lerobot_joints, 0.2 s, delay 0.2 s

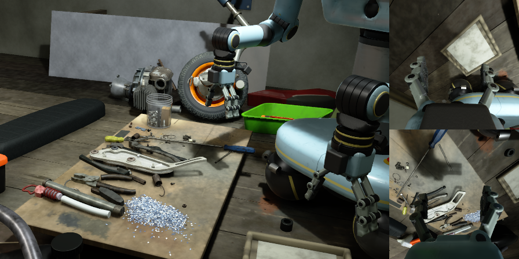R joints -5 29 125 24 -91 16, 312 -330 292, 0 0 -100, 0 100 0, 104. L joints 24 0 106 0 -104 0, 466 241 292, 0 0 -100, 0 -100 0, 104. Torso joints 26. Camera 1052 601 698, -53 -76 -37, -83 55 6
{"right_j1.pos": -4.9, "right_j2.pos": 28.6, "right_j3.pos": 125.2, "right_j4.pos": 24.2, "right_j5.pos": -90.6, "right_j6.pos": 16.0, "right_grip.pos": 100, "left_j1.pos": 24.3, "left_j2.pos": 0.0, "left_j3.pos": 105.8, "left_j4.pos": 0.0, "left_j5.pos": -103.8, "left_j6.pos": 0.0, "left_grip.pos": 100, "t1.pos": 25.5}

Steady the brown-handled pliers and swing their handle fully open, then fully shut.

{"right_j1.pos": -5.0, "right_j2.pos": 29.2, "right_j3.pos": 126.0, "right_j4.pos": 24.4, "right_j5.pos": -90.2, "right_j6.pos": 16.6, "right_grip.pos": 100, "left_j1.pos": 24.4, "left_j2.pos": 0.1, "left_j3.pos": 106.8, "left_j4.pos": 0.1, "left_j5.pos": -104.0, "left_j6.pos": 0.0, "left_grip.pos": 100, "t1.pos": 15.5}
